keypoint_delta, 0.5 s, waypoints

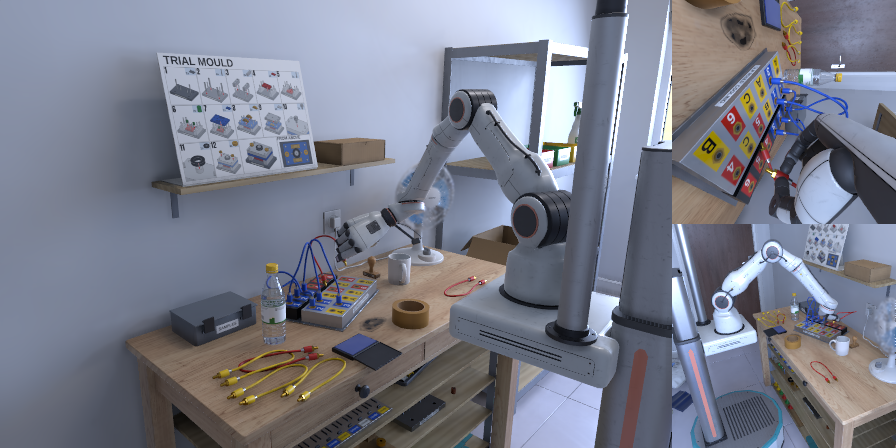R 16 520 1572, -62 63 47, -57 4 -82, 0, tips 26 52 156, 26 79 158, 9 64 89, -14 62 79, -32 59 72. Base. Camera 641, 0 25 97, 100 0 0

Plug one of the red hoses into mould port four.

R489541522500498503500498503t505533477i507471481m500501500r500500499l500500500 B500500500
